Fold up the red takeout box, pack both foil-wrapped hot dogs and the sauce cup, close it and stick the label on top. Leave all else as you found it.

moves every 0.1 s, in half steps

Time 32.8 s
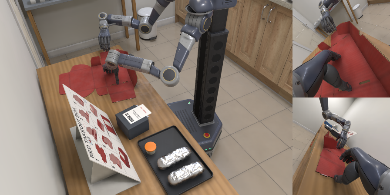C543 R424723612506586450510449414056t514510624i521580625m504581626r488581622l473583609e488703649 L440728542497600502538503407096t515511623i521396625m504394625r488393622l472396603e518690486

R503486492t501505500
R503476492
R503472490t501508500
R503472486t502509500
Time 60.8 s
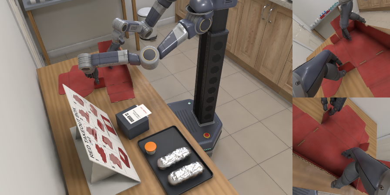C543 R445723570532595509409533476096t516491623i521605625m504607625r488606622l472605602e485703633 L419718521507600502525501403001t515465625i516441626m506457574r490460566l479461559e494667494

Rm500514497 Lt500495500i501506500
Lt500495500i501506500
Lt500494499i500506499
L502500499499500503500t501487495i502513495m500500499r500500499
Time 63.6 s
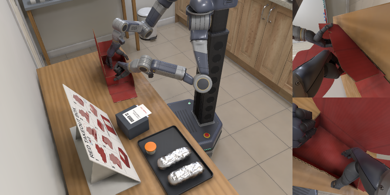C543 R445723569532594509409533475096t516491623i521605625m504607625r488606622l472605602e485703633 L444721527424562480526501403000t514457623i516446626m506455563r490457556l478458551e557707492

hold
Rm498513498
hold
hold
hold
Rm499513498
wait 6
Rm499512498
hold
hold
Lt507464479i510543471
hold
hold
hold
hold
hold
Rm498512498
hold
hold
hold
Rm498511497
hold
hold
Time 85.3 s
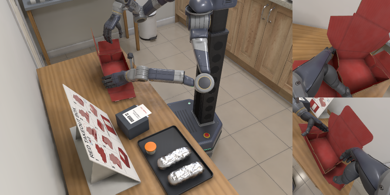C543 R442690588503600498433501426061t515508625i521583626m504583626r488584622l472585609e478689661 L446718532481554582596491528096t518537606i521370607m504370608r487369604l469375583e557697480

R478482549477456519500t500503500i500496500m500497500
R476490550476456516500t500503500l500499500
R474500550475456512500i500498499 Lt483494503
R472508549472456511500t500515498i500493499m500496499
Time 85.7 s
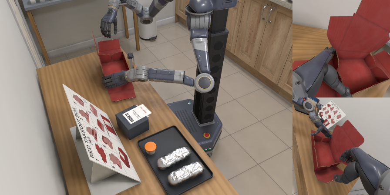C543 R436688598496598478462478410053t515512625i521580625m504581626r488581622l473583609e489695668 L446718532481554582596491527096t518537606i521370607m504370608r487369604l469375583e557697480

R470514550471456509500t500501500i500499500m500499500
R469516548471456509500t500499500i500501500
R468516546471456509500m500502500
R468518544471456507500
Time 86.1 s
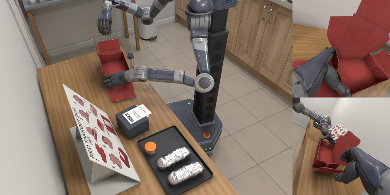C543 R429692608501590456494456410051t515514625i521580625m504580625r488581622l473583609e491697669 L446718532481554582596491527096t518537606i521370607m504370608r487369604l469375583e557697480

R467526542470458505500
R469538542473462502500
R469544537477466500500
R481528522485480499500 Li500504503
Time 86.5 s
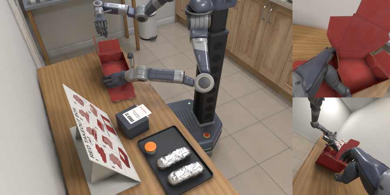C543 R423699616514579440518439423052t515513625i521580625m504580625r488581622l473583609e482690667 L446718532482554582596491527096t518537606i521370607m504370608r487369604l469375583e557697480

R495510508496494500500
hold
R502500499
R501502497
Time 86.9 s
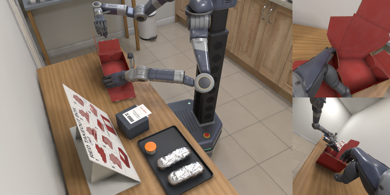C543 R423699616515579440519438423052t515513625i521580625m504580625r488581622l473583609e480689666 L446718532481554582596491528096t518537606i521370607m504370608r487369604l469375583e557697480

R508518488
R517536477501502502500e520522497
R515550473e521524494 Li500503502
R512556474
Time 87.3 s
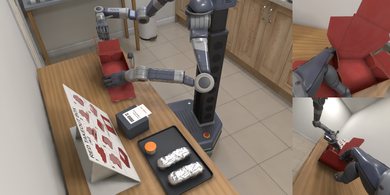C543 R425708611514579440518439423052t515513625i521580625m504580625r488581622l473583609e484693665 L446718532481554582596491528096t518537606i521370607m504370608r487369604l469375583e557697480

R513540461
R516518445 Lt483493504i500503502
R514508446
R512508457
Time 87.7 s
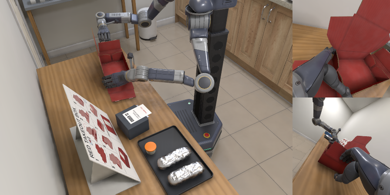C543 R428712601514579440518439423052t515513625i521580625m504580625r488581622l473583609e486697661 L446718532482554582596491528096t518537606i521370607m504370608r487369604l469375583e557697480

R512504459
R513498455m499500500 Li500503501
R513500455
R512504457e503506492
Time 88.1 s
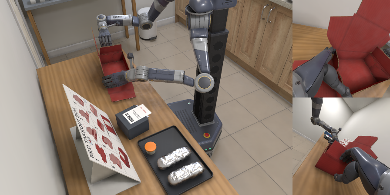C543 R430713592514579440518439423051t515513625i521578625m504580625r488581622l473583609e488700658 L446718532482554582596491527096t518537606i521371607m504370608r487369604l469375583e557697480

R511508466
R508512476i500504501m501501501 Lt482493503
R507516480i500504501m501502501 Li501502502
R506518483m501504502
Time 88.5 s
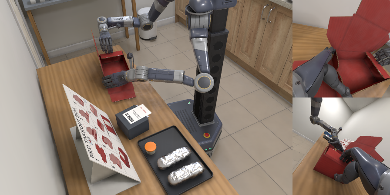C543 R432714587514579440518438424052t515513625i521581626m504580625r488581622l473583609e488701657 L446718532482554582596490527096t518537606i520370606m504370608r487369604l469375583e557697480

R506512481506500500500
R504504477509500501500i500499500m500501501 Li502503503
R505500474511500502500
R507500474515500505500t500501500i500498500m499500500r500498500l500499500
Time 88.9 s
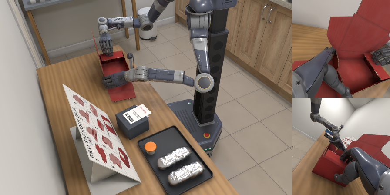C543 R433715582513583445519444420053t515513625i521581626m504582626r488581622l473583609e488701655 L446718532482554582596490528096t518537606i521370607m504370608r487369604l469375583e557697480

R506502481516500515500t500505500i500498500m500498500r500495500l500495500
R502504489514502527500t500508499i500497499m500497499
R502506493515502533500t500508499i500497499r500496500l500496500
R500510496517504534500i500496500m500497500r500497500l500498500 Lt482493504i501503502
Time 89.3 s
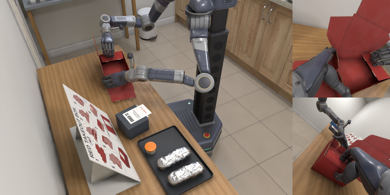C543 R433716580495589455528458414047t516517624i521578625m504580625r488576622l472578609e490702656 L446718532481554582596490528096t518537606i521370607m504370608r487369604l469375583e557697480

R498510494517506534500t499506499m500498500l500498500
R498512494515506535500i500496500m500498500r500498500l500498500
R496514495515508535500t498506500i500496500m500498500r500497500l500497500e524512506
R496516495515510535500i500496500m500498500
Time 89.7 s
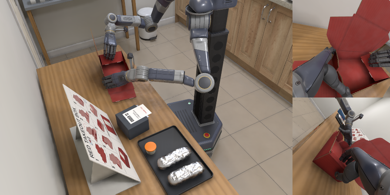C543 R431718580469589467531477408042t516520624i521576625m504577625r488573622l472575609e495705657 L446718532481554582595490528096t518537606i521370607m504370608r487369604l469375583e557697480

R495514498515510533500 Li502504502
R495514498513510534500t500506500i500496500m500498500r500498500l500498500
R493516498511510534500t500507499i500495499m500497500r500498500l500498500
R494514500506510534500t501508499i500494499m500496500r500497500l500497500
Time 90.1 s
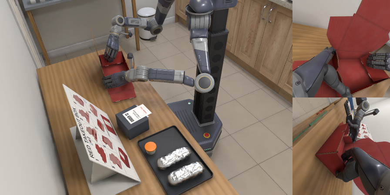C543 R429721580445580478528493404035t515524624i521573625m504574625r488571622l472573609e503709655 L447718532481554582595490528096t518537606i521371607m504370608r487369604l469375583e557697480

R496512500504510533500t500509498i500493499m500496499r500497500l500497500
R496512501502510529500t500509498 Lt482494503i502503503
R495508504503508518500t500510498i499494499m500497499r500498500l500498500
R495506504505506509500t501510498i499494499m500497500l500498500
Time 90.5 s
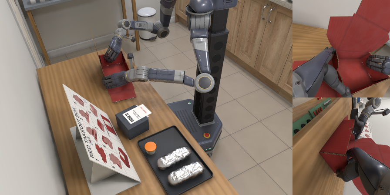C543 R428722580430570484522499402026t515529623i521569625m504570624r488568622l472570609e514714651 L447718532481554582595490528096t518537606i521370607m504370608r487369604l469375583e557697480

R495504504506506504500t501510498i499493499m500497500r500498500
R497504503504506500500t501510498i500492499m500497500l500498500
R499504503504504499500t501510498i500491499m500497500r500498500l500498500
Rt501511497i500491498m500497500r500498500l500498500
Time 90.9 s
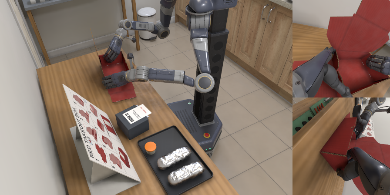C543 R427722581429569488519503402020t515532623i521567625m504567624r488566622l472568609e515715650 L446718531481554582595490528096t519537606i521370607m504370608r487369604l469375583e557697480

R498502505497496497500t502513496i500489497m500496499r500497500l500497500 Lt481494502
R498500507490488497500t502515496i500488497r500497500
R499498509483482496500t502516495i499487496m500496499
R500498511481480494500t502516495i499486496l500499500
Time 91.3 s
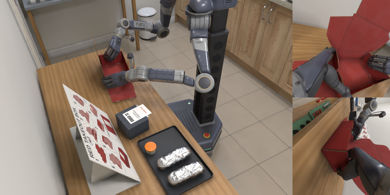C543 R427722582432569476528493404016t516534623i521567625m504564624r488563622l472565609e515714651 L446718532481554582595490528096t518537606i521370607m504370608r487369604l469375583e557697480

R500496511479478495500t502517494i499484495m500495499r500499500l500498500
R500496511479476495500t501517494i500484495
R499496509477476496500t501518494i500483495m500494498r500499500
R499494509477476496500i499482494
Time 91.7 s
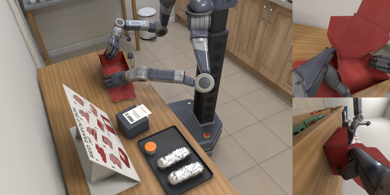C543 R428721583441565453544477413015t517536622i521567626m504565625r488563622l472563609e512713654 L446718532481554582595491528096t518537606i522370607m504370608r487369604l469375583e558697480

R500494506484484497500t501519493i499480493m500492497r500498499l500499500
R499496503493494498500t500519493r500494498
R500498500497498499500 Lt482493503
Li500503502
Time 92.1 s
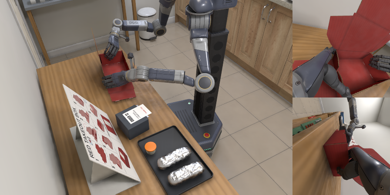C543 R428721583444564447548473416014t517536622i521566625m504564625r487562622l472562609e510712655 L447718532481554582596491528096t518537606i523370607m504370608r487369604l469375583e558697480

R500498500500500500500t500518493i499483494r501496498 Li499503502
R502500495507506497500t500507498i500493498m500497499r500499499
R505500490516514492500t500499500i500501500m500501500r500501500l500501500
R506504487522516485500t500499500i500502500m500502500r500502500l500502500e486492509
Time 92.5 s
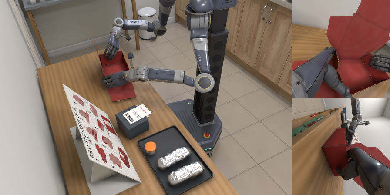C543 R428721582443570457540478411018t517533623i521567625m504564625r487562621l472563609e510712655 L446718532481554582596491528096t518537606i521370607m504370608r487369604l469375583e558697480

R503508486524516484500e475488512 Lt482493504
R502512489522514485500e473490508
R502512493517510487500e476490505
R500512496515508488500t502505499
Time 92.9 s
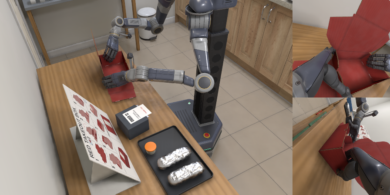C543 R428723581447581474530489405022t515530623i521569626m504566625r488564622l472564609e504709657 L446718532482554582596490528096t518537606i520370607m504370608r487369604l469375583e557697480

R502512495515508488500
R502512495515508488500t503506498
R502512495515506488500t503507498i500498500
R502514495515506488500t504508498
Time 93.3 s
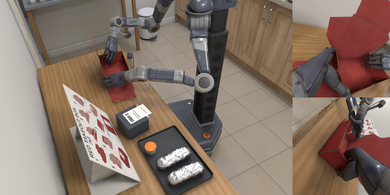C543 R428725581453587486524497403023t515530623i521569626m504567625r488564622l472564609e499707658 L446718532482554582595490528096t518537606i520370607m504370608r487369604l469375584e557697480

R503514497515506488500t502504500i500496499 Li502504502
R504514499513502489500t502516495i500489497m501496499r500498499 Li503504502
R503512501507500489500t504531487i499482494m501491497r500496499 Lt481493503
R502510506496498491500t506540480i499478492m501489496r500495498 Li504503502
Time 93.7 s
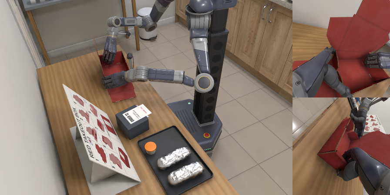C543 R428726581459591492522501402020t514531623i521566625m504565624r487563621l472564609e493704657 L446718532482554583595489528096t518537606i520371607m504370608r487369604l469375584e557697480

R503508507489494493500t506539481
R502506510483490494500 Li504502502
R502506510478488491500t506534483m500491497r501496499
R507502506476488492500t506531484i500483494m500491497r501495499l501499500
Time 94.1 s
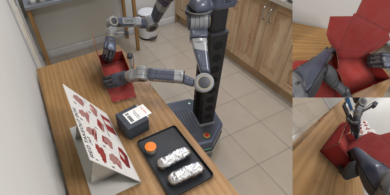C543 R427726583464590477528487405004t514541620i520559623m504561623r488562620l472564609e496705658 L446718532482554582595490528096t518537606i522370607m504370608r487369604l469375584e557697480

R507500502476488494500t506528486m500492498r501494498l501497500
R506500498483492496500l501497499
Rr500494498l500497499
R505502496t506528485m500492496
Li501502502
Rr501493498 Li500502502
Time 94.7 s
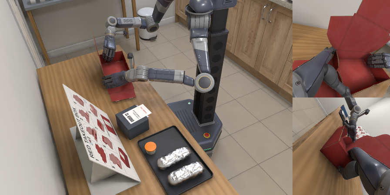C543 R428725583467589468532478408003t514541621i521559624m504560624r487561621l472564609e497706658 L447718532481554582596491528096t518537606i522370607m504370608r487369604l469375584e558697480

hold
Rt505523489i500488496m500493497r501495498
R504500494498500507500t502509497i500496499m500497499r500498499l500499500
R505498492499502515500t500499500i500501500m500501500r500501500l500501500 Li500503502
R507498491501504519500t500498500i500502500m500502500r499502500l500502500
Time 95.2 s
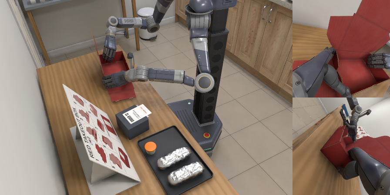C543 R428725583462587468532480407006t514539622i521559624m504560624r488561621l472564609e499707658 L446718532481554582596491528096t518537606i522370607m504370608r487369604l469375584e558697480

R505498492503504518500i500502500r500502500
R503498492505506519500t500502499l500502500 Li500503503
R502496493507508519500i500499500
R502494493507510519500t499505499
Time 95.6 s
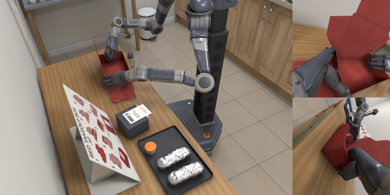C543 R428724582449582474530489405012t515534622i521561624m504562624r488563621l472566609e505710656 L446718532481554582596491528096t518537606i521369607m504370608r487369604l469375584e558697480

R502494493507510519500t500497501i500504501m500503501r500500501l500499500e522510496 Li500504503
R502496495507508519500t501500501i500503501m500501501r500496501l500495500
R500498496507510519500t501505499i500499500m500500501 Li501505503
R500498496509510518500t501512497i500495498m500497499
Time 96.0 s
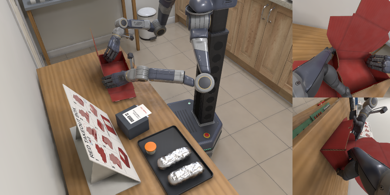C543 R427723581436575483523497403015t516532623i521562625m504563625r488560622l472563609e510712654 L446718532481554582596491528096t518537606i521370607m504370608r487369604l469375584e558697480

R500498496509510518500t501514496i500493498m500497499
R501498497504506511500t502525490i499490496m501494497
R502498499t503529486i499488496m501493498
R503500501496494500500t504533482i499486494m501493497 Li501504502
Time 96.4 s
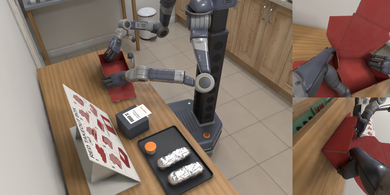C543 R427723582429569489519503402005t516538622i520557623m504559623r488560622l472562609e513714652 L446718531481554582595491528096t518537606i521371607m504370608r487369604l469375584e558697480

R503498501489488498500r500494498
R505496502483484496500t504533482i500483493m500491497r501492497l500497500
R505494502479478495500i500482493
R503494503477476496500t504533482r501492497l500497500 Li500502501
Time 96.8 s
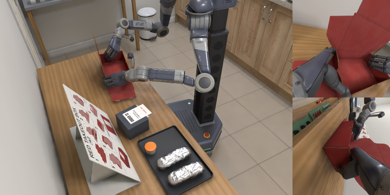C543 R427722582433569473530492405004t516538622i521556624m505558624r488559622l472560609e514713654 L447718532481554582596491528096t518537606i522372608m504370608r487369604l469375584e558697480

R502494506477476496500l501497499 Li500501501
R502494506476476494500
R500492506474476495500 Li499500501
R500494504481484496500 Lt482492504
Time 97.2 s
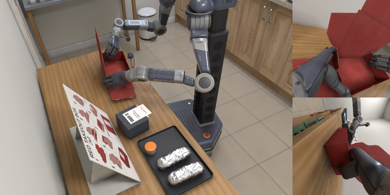C543 R427721583442565451546476414004t516538622i521556624m504557624r487558622l473562610e510711657 L447718532482554582596491527096t518537606i522372608m504370608r487369604l469375584e558697480

Li499500500
R503496503 Li499500500
hold
Li500499500
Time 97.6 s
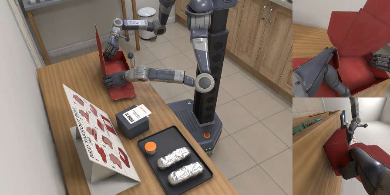C543 R427721583442565450546475415004t516538622i521556624m504557624r487558622l473562610e510711657 L447718532482554582596491527096t518537606i521371608m504370608r487369604l469375584e558697480

hold
Rt504528487i499486494m500494497r501495498l500497499
R504500500502502493500t501512496i500495498m500498499r500498499l500499500 Li500500499
R503502497511510489500t500499500i500501500m500501500r500501500l500501500
R503504492518514485500t500498500i500502500m500502500r500502500l500502500
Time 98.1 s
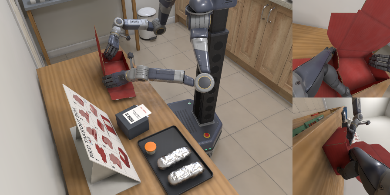C543 R427722583443571458540480411007t516536623i521557624m504558625r487559622l473563610e509711657 L447718532482554582596491528096t518537606i521370607m504370608r487369604l469375584e557697480

R504508488521516483500t500497500i500503500m500503500r500503500l500503500
R503508490520514484500l500503500
R502508493517510487500i500501500
R502508495515508488500
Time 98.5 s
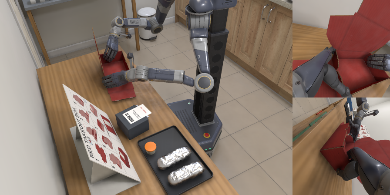C543 R428724582448581475529489405014t515532623i521560624m504561625r487562622l473566610e504709658 L446718532482554582596491527096t518537606i521370606m504370608r487369604l469375584e557697480

R501508497514508491500t502502499 Li501500501
R501508497514506491500t502503499e473486508
R500508496515506490500t502503499 Li501501501
R500508496515506488500t502504499
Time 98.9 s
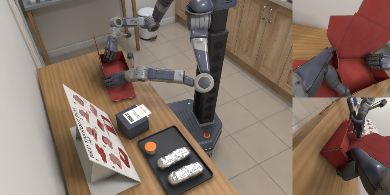C543 R428726582453587487524498403014t515531623i520559624m504561625r487562622l473566610e498706659 L446718532482554582596491528096t518537606i521370607m504370608r487369604l469375584e557697480

R501508497513506489500t501498501i501500501m500498500r500495499l500496500 Li500502501
R501504497509504490500t500497501i501499501m500496500r500493499l500494500 Lt481492504
R500502500505502492500t500497501i500498501 L503514501
R500502504497498493500i500497501m500496501r500495500l500494500 Li501501501
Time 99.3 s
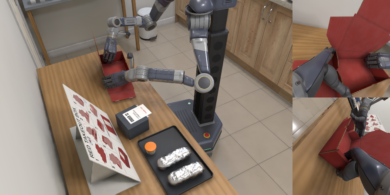C543 R428726581460591492522502402014t515529624i521558625m504557625r487556621l473561610e493703659 L446718532482554582596490528096t518536607i520370607m504370608r487369604l469375584e557697480

R501502508487494494500i500496500m500496500r500495500l500494500 Lt481492503
R500502511481490496500i500495500m500495500l500494500
R498500511477490496500i500494500m500495500r501500500l500495500 Li501501501
R497498510476490494500t501515496i500493497m500497498r501497499
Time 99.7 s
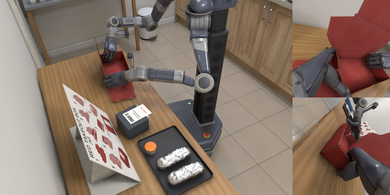C543 R429726582465590476529486405009t515529624i521553626m504553626r488554622l473555610e495705659 L447718532482554582596490528096t518537606i521370607m504370608r487369604l469375584e557697480

R497498510477490496500t503530489i499486493m500494496r501495498l500497499
R497498508484494497500t505541480i498481488m501490494r501494497l500496498
Rt505538481r501494497l501495498
Rt505538481i498480490m501489495r501493497
